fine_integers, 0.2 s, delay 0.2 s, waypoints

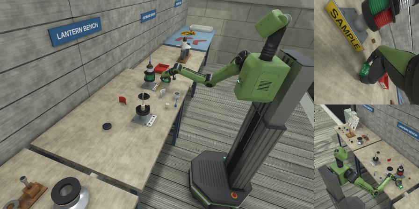R 570 -475 17, -11 -46 -88, 97 -24 1, 29, tips 15 16 124, 16 77 125, 6 44 69, -10 40 60. Base. Camera 543 930 778, 5 -80 -59, -99 -10 5
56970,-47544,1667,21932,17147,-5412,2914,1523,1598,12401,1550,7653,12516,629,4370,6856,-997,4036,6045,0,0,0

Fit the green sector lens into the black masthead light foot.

56959,-47528,2730,21932,17175,-5390,1481,1601,2470,12301,1619,6783,12412,631,4425,6313,-997,4086,5747,1,0,0
